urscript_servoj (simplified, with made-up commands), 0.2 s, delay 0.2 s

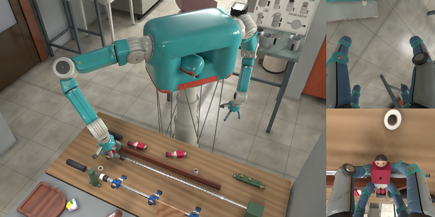R joints -16 87 -25 113 -95 56 17, 205 -486 874, -10 19 -98, -99 0 11, 37, tips 0 -26 121, 29 0 122, 0 25 122, -23 0 121. L joints -27 35 -44 77 -154 50 -116, -70 358 588, -33 -1 -94, -74 -61 27, 126, tips 0 73 123, 73 0 123, 0 -73 123, -73 0 123. Torso joints 569. Base. Camera 1123 -531 2032, -67 23 -70, 34 94 -1
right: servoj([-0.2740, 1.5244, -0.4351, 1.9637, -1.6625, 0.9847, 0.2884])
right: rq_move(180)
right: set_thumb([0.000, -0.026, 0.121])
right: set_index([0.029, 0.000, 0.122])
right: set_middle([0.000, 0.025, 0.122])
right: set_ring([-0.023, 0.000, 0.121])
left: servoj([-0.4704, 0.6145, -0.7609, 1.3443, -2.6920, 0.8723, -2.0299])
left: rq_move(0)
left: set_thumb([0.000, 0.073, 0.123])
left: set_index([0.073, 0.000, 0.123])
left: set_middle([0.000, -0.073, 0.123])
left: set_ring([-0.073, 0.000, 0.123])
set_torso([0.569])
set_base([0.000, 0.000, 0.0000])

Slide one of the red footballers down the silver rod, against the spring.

right: servoj([0.0253, 1.3194, -0.5419, 1.9598, -1.7952, 1.2063, 0.4743])
right: rq_move(210)
right: set_thumb([0.000, -0.004, 0.111])
right: set_index([-0.008, 0.005, 0.098])
right: set_middle([0.000, -0.013, 0.094])
right: set_ring([0.010, 0.005, 0.101])
left: servoj([-0.4692, 0.6148, -0.7610, 1.3431, -2.6897, 0.8725, -2.0315])
